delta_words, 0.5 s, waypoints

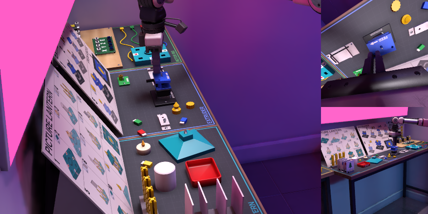R -55 672 1465, 0 100 -1, -5 -1 -100, 7. Camera 763, -3 48 88, 100 7 0

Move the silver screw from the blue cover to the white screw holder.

R away 2 tipaway 1 ccw 19 close 7
